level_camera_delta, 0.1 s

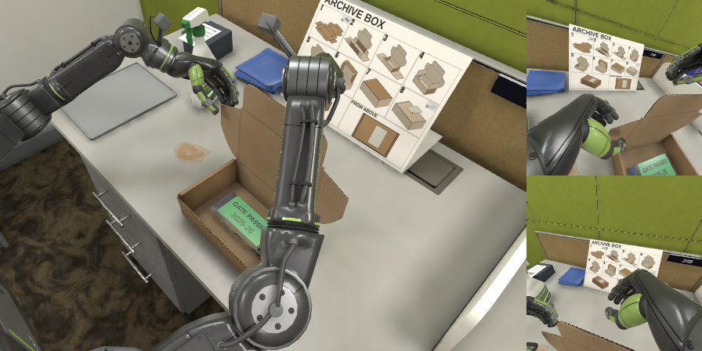R 70 486 635, -32 82 47, 73 -10 67, 12, tips 15 33 124, 21 60 125, 4 61 125, -12 61 122, -28 63 109. L -80 580 700, 48 62 -62, -73 -12 -68, 36, tips 15 -21 125, 21 -72 125, 4 -72 125, -12 -73 122, -27 -75 109. Base. Camera 781, 1 76 65, 100 -1 0

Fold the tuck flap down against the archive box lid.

R499505497500500501501t500500500i500500500m500500500r500501499l500500500 L532498468500500500494t500495500i500505500m500504500r500505500l500504500 B500500500
